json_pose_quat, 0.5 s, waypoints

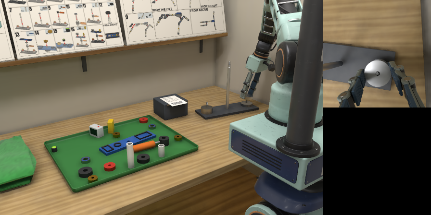R 547 -380 75, 23 11 -97, 20 -98 -6, 52. Base. Camera -451 705 568, 79 -49 -36, -53 -85 -2
{"arm": {"position": [0.547, -0.380, 0.075], "rotation": [0.042, -0.987, -0.096, -0.120], "gripper": 0.052}, "base": [0.000, 0.000, 0.000]}

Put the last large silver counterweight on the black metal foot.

{"arm": {"position": [0.547, -0.380, 0.068], "rotation": [0.030, -0.987, -0.096, -0.122], "gripper": 0.042}}
